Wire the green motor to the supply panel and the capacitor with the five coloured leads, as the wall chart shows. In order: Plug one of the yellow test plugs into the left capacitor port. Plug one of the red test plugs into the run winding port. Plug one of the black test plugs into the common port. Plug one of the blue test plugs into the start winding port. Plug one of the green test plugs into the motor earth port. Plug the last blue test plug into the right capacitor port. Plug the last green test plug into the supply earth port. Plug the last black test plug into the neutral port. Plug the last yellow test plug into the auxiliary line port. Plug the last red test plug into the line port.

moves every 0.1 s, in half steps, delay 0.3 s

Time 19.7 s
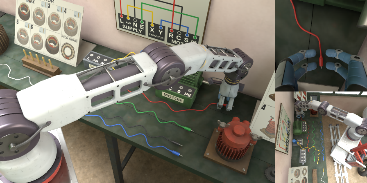C550 R591740428500600500527500596019t519483630i518518630m482518630r482482630e515641386

Rt500503500i500495500m500496500r500504500
Rt500503500i500495500m500496500r500504500
Rt500504500i500495500m500496500r500504500
Rt500504500i500495500m500501500r500499500
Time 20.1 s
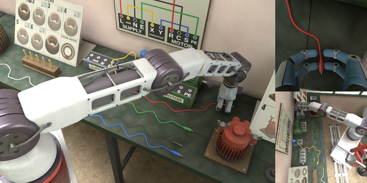C550 R591743428500600500527500596010t519486630i518512630m482514630r482486630e514643386

Rt500504500i500496500m500501500r500499500
Rt500504500i500495500
Rt500505500i500494500
Rt500505499i500494499
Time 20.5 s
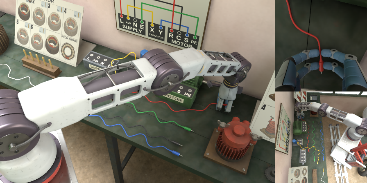C550 R591743428500600500527500596001t519490631i518507631m482513631r482487631e514643386

Rt500504496i500493495m500494497r500506497
Rt500511491i500483487m500484490r500516490
Rt500517486i500475479m500476483r500524483
Rt500518486i500474478m500476482r500525482
